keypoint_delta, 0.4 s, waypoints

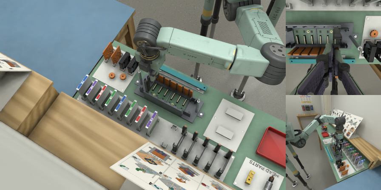R -51 990 501, 0 100 0, -86 0 52, 1. Base. Camera 1146, -8 92 39, 100 9 0

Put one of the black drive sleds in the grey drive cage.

R500527500496501502503501497 B500500500
